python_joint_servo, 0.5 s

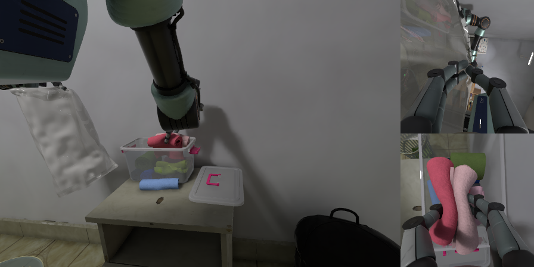R joints 36 4 70 29 -96 14, 632 -176 181, 16 41 -90, 98 -21 7, 29, tips 0 -43 145, 12 3 147, -12 3 147. L joints 21 29 101 107 -93 121, 481 153 402, -2 -97 -25, -1 -25 97, 0, tips 0 5 147, 12 -6 148, -12 -6 148. Torso joints 546. Base. Camera -198 -315 388, 97 1 -23, 0 -100 -6
right.servo_j([0.627, 0.077, 1.227, 0.501, -1.680, 0.253])
right.gripper.move(0.029)
right.move_thumb(0.000, -0.043, 0.145)
right.move_index(0.012, 0.003, 0.147)
right.move_middle(-0.012, 0.003, 0.147)
left.servo_j([0.364, 0.514, 1.768, 1.864, -1.621, 2.104])
left.gripper.move(0.000)
left.move_thumb(0.000, 0.005, 0.147)
left.move_index(0.012, -0.006, 0.148)
left.move_middle(-0.012, -0.006, 0.148)
torso.move(0.546)
base.move(0.000, 0.000, 0.000)

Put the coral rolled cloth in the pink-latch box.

right.servo_j([0.636, -0.033, 1.028, 0.157, -1.492, 0.215])
right.gripper.move(0.021)
right.move_thumb(0.000, -0.040, 0.145)
right.move_index(0.012, -0.001, 0.146)
right.move_middle(-0.012, 0.000, 0.146)
left.move_thumb(0.000, -0.015, 0.136)
left.move_index(0.012, 0.009, 0.140)
left.move_middle(-0.012, 0.010, 0.140)
